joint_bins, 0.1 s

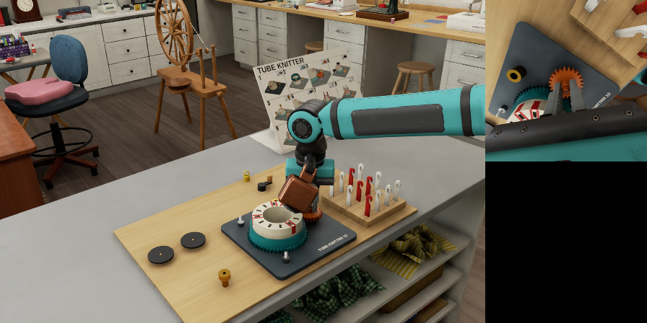R joints -18 -7 111 0 76 -114, 550 162 62, -1 0 -100, -74 -68 1, 15. Camera -82 839 674, 71 -54 -46, -63 -78 -5

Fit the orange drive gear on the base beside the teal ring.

128 128 129 128 127 128 21
